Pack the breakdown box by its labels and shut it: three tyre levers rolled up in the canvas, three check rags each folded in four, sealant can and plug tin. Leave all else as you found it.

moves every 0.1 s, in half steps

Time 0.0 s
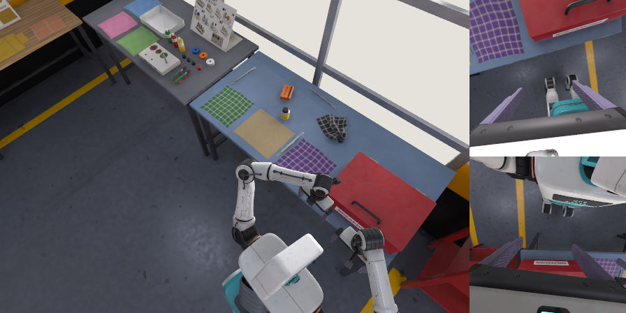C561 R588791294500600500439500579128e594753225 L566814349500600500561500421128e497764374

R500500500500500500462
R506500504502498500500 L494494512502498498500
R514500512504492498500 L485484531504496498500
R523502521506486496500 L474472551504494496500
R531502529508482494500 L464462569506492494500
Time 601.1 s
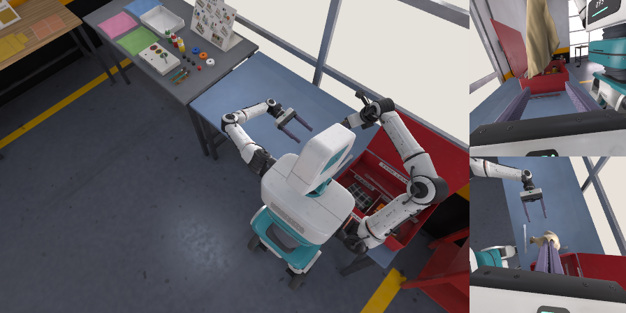C561 R606764424486592538594501533002e631707326 L576828454569514429428500430100e475793456

R500500500498532498500e488494500 L494496502498500498500
R500500500498534500500e486494502 L492498502498500498500e496508496
R500500500498534500500e486494504 L492498502498500498500e496510494
R500500500498530498500e488496504 L494500502498500498500
R502500498498526498500 L496500502498500498500
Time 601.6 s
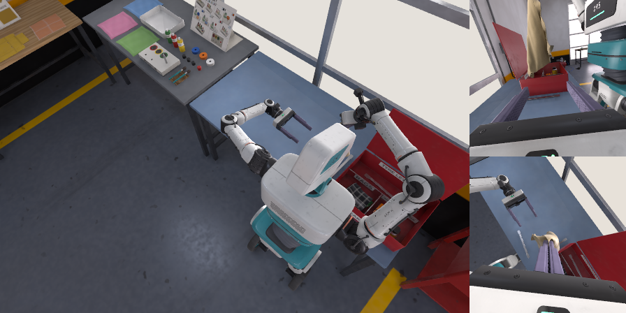C561 R606764424499592538600500503002e627706327 L574828455569512429428500430100e474795455

R502500498498522500500 L496500500
R500500500500518500500e492498502 L496498500
R500500500
hold
hold
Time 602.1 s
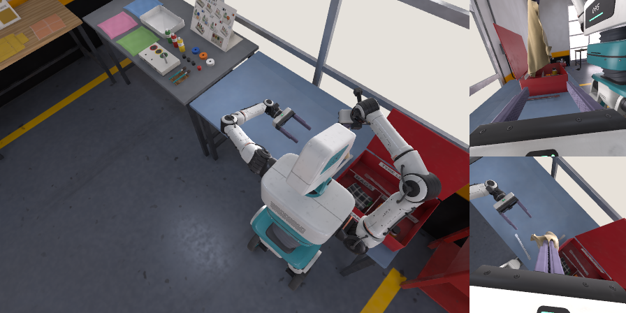C561 R606764424504593538599499490002e625705327 L573828455569511429428500430100e474795455

hold
hold
hold
hold
hold
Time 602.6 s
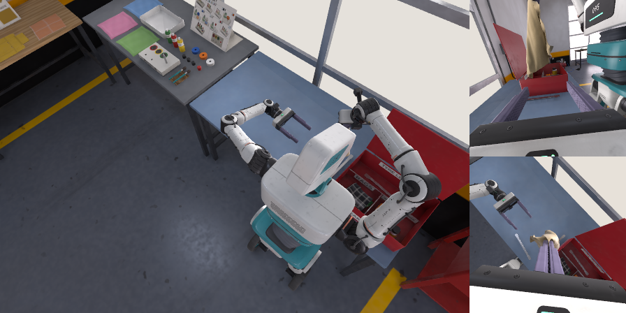C561 R606764424504593538600500490002e625705327 L573828455569511429428500430100e474795455

hold
hold
hold
hold
hold
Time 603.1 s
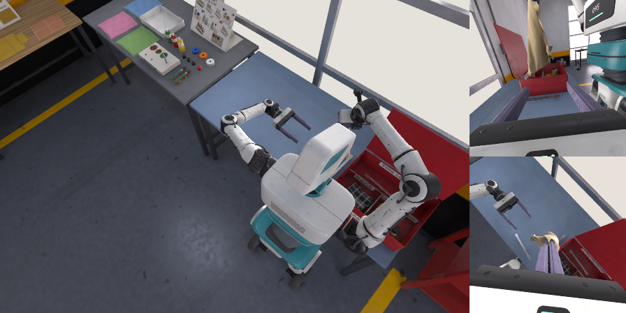C561 R606764424504593538600500490002e625705327 L573828455569511429428500430100e474795455

hold
hold
hold
hold
hold
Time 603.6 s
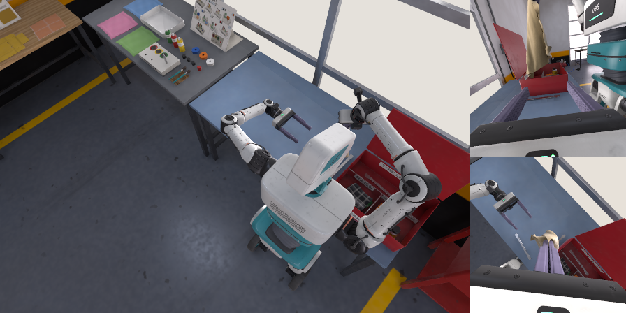C561 R606764424504593538600500490002e625705327 L573828455569511429428500430100e474795455

hold
hold
hold
hold
hold
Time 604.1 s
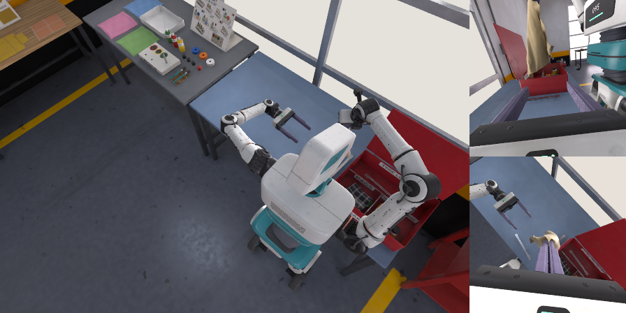C561 R606764424504593538600500490002e625705327 L573828455569511429428500430100e474795455

hold
hold
hold
hold
hold
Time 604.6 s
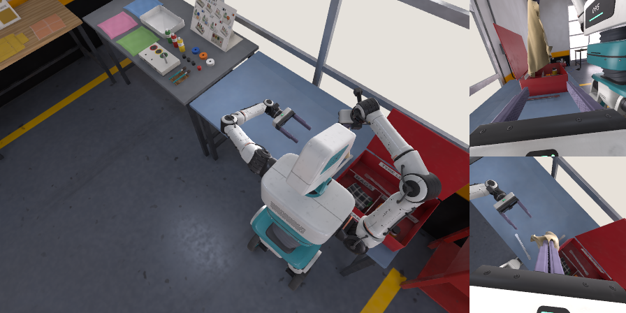C561 R606764424504593538600500490002e625705327 L573828455569511429428500430100e474795455

hold
hold
hold
hold
hold
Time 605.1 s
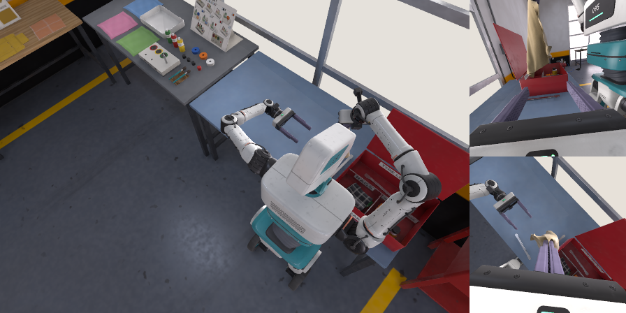C561 R606764424504593538600500490002e625705327 L573828455569511429428500430100e474795455

hold
hold
hold
hold
hold
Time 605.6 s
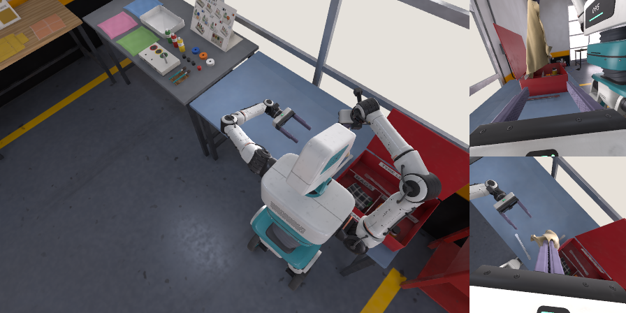C561 R606764424504593538600500490002e625705327 L573828455569511429428500430100e474795455

hold
hold
hold
hold
hold
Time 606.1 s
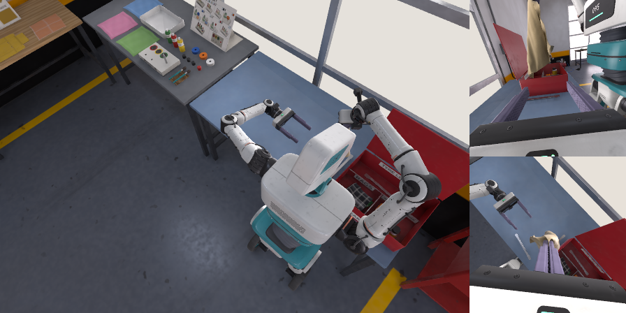C561 R606764424504593538600500490002e625705327 L573828455569511429428500430100e474795455

hold
hold
hold
hold
hold
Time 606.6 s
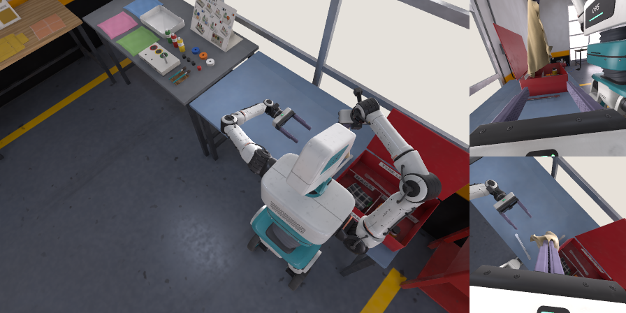C561 R606764424504593538600500490002e625705327 L573828455569511429428500430100e474795455

hold
hold
hold
hold
hold
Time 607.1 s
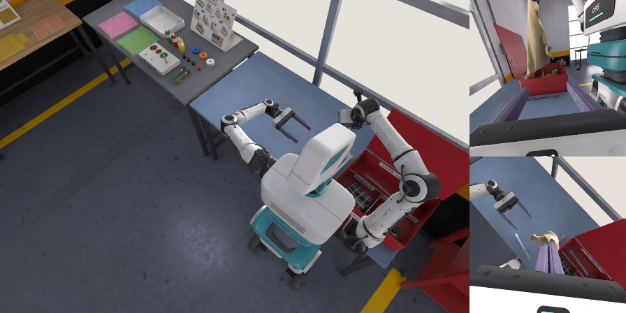C561 R606764424504593538600500490002e625705327 L573828455569511429428500430100e474795455

hold
hold
hold
hold
hold
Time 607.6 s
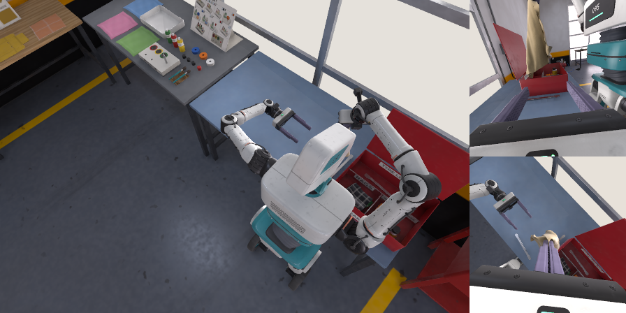C561 R606764424504593538600500490002e625705327 L573828455569511429428500430100e474795455

hold
hold
hold
hold
hold
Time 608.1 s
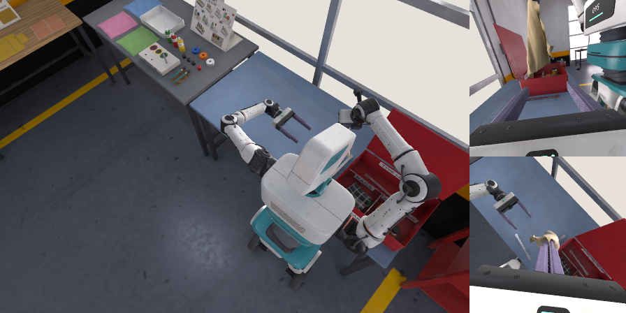C561 R606764424504593538600500490002e625705327 L573828455569511429428500430100e474795455

hold
hold
hold
hold
hold
